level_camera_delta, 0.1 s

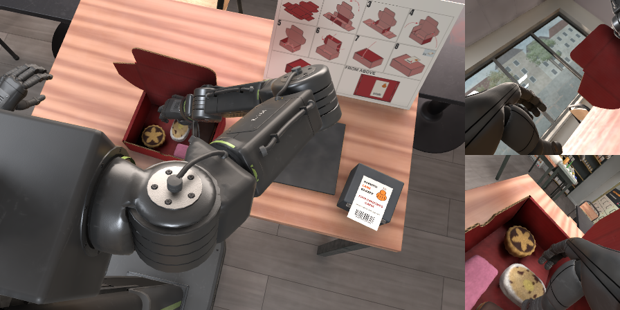R -152 961 392, 2 100 6, -94 0 35, 54, tips 13 6 104, 20 73 105, 5 73 105, -8 34 55, -18 33 49. L -439 798 413, 39 70 59, -47 71 -53, 48, tips 13 -9 104, 17 -69 106, 3 -70 105, -10 -70 102, -23 -72 92. Base. Camera 1812, -1 95 30, 100 1 0

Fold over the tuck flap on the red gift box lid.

R500456500500500500499t500500500i500499500m500500500r500500500l500500500 L500500500500500500499t500499500m500501500r500500500l500501500 B500500500
